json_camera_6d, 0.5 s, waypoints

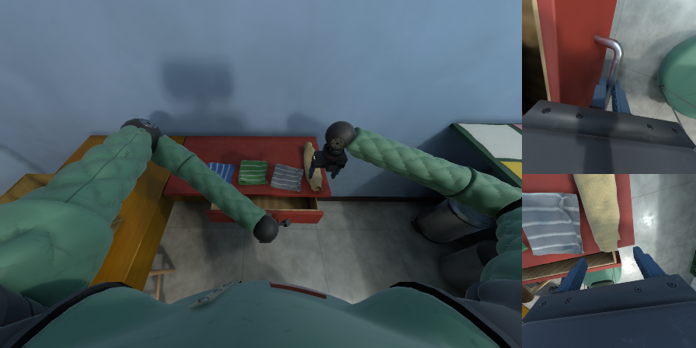R 250 6 715, 0 61 79, 100 1 -1, 83. L 17 237 783, 1 26 97, 0 97 -26, 12. Base. Head 0 52. Camera 1434, 0 -61 -79
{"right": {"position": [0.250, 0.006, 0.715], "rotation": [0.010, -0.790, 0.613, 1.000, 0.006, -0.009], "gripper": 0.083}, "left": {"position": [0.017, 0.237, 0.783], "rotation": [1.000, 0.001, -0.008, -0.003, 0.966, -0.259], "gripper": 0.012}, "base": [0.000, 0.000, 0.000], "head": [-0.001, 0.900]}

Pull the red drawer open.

{"right": {"position": [0.250, 0.006, 0.715], "rotation": [0.011, -0.790, 0.613, 1.000, 0.006, -0.009], "gripper": 0.083}, "left": {"position": [0.016, 0.320, 0.718], "rotation": [1.000, 0.008, -0.012, -0.012, 0.920, -0.392], "gripper": 0.000}, "base": [0.000, 0.000, 0.000], "head": [0.001, 0.899]}
